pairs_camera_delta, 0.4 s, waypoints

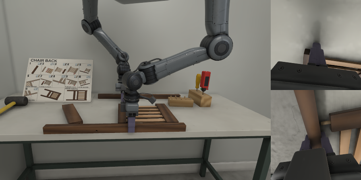R -20 164 695, -3 97 25, -10 -25 96, 29. L -77 81 1001, -1 100 -1, 99 1 11, 0. Base. Camera 349, 4 -97 -25

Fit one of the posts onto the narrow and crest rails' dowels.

R: position x=-2 y=-1 z=+4 rotation rx=+0.0 ry=-0.1 rz=+0.1 grip=-29 | L: position x=+1 y=+1 z=-5 | base forward=+0 left=+0 turn_left=+0.0
